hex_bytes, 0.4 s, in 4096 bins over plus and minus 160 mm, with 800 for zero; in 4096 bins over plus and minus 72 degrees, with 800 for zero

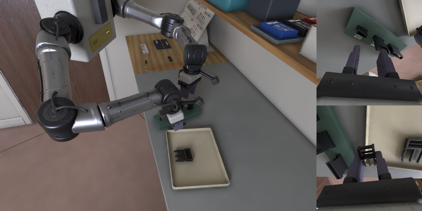R 61 568 540, 22 97 14, 30 7 -95, 28. L 115 523 675, -8 99 -6, -64 -10 -76, 38. Camera 642, -1 66 75, 100 2 0

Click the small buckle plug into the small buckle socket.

8435476B387EA73711C856EA94C63D71574C40E977
